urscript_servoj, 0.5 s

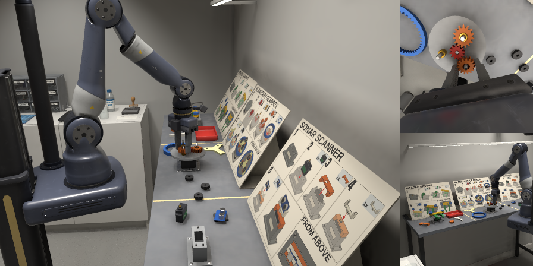R joints -1 21 111 0 49 -24, 391 7 91, -1 0 -100, 42 -91 -1, 40. Torso joints 513. Base. Camera 71 -1026 529, 33 88 -33, 94 -35 -1
servoj([-0.0187, 0.3624, 1.9318, 0.0041, 0.8556, -0.4203])
rq_move(162)
set_torso([0.513])
set_base([0.000, 0.000, 0.0000])

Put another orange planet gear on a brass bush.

servoj([-0.0210, 0.3966, 1.9445, 0.0027, 0.8078, -0.4173])
rq_move(180)
